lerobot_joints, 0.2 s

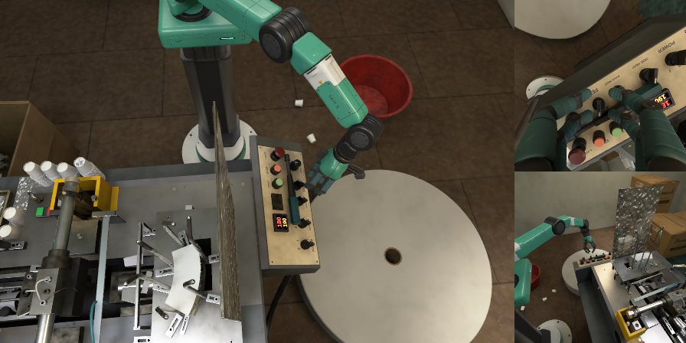R joints -39 79 40 -22 72 76, 608 335 900, 11 -36 -93, 86 -43 27, 24, tips 18 -20 146, 18 20 147, -18 19 146, -18 -19 146. Torso joints 914. Camera 983 120 1832, -42 4 -91, 9 100 1
{"j1.pos": -39.3, "j2.pos": 78.7, "j3.pos": 39.6, "j4.pos": -21.5, "j5.pos": 71.7, "j6.pos": 76.5, "grip.pos": 19, "thumb_x.pos": 18.4, "thumb_y.pos": -19.8, "thumb_z.pos": 146.2, "index_x.pos": 18.4, "index_y.pos": 19.9, "index_z.pos": 146.7, "middle_x.pos": -18.4, "middle_y.pos": 19.4, "middle_z.pos": 146.4, "ring_x.pos": -18.4, "ring_y.pos": -19.4, "ring_z.pos": 146.4, "t1.pos": 913.7}

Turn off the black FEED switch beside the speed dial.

{"j1.pos": -38.5, "j2.pos": 79.2, "j3.pos": 43.1, "j4.pos": -22.2, "j5.pos": 67.7, "j6.pos": 77.4, "grip.pos": 19, "thumb_x.pos": 18.4, "thumb_y.pos": -19.9, "thumb_z.pos": 146.2, "index_x.pos": 18.4, "index_y.pos": 19.7, "index_z.pos": 146.2, "middle_x.pos": -18.4, "middle_y.pos": 20.2, "middle_z.pos": 146.2, "ring_x.pos": -18.4, "ring_y.pos": -20.2, "ring_z.pos": 146.2, "t1.pos": 913.7}
